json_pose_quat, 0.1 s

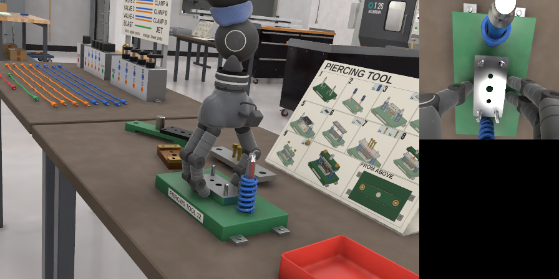R 802 -261 51, -1 0 -100, -99 -15 1, 60, tips 0 -41 176, 15 42 178, -15 42 178. Base. Camera 427 -1002 360, 41 87 -27, 91 -40 10
{"arm": {"position": [0.802, -0.261, 0.051], "rotation": [0.002, 0.759, -0.651, -0.004], "gripper": 0.060, "thumb": [0.000, -0.041, 0.176], "index": [0.015, 0.042, 0.178], "middle": [-0.015, 0.042, 0.178]}, "base": [0.000, 0.000, 0.000]}

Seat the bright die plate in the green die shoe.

{"arm": {"position": [0.803, -0.261, 0.050], "gripper": 0.070, "thumb": [0.000, -0.047, 0.176], "index": [0.015, 0.045, 0.178], "middle": [-0.015, 0.045, 0.178]}}
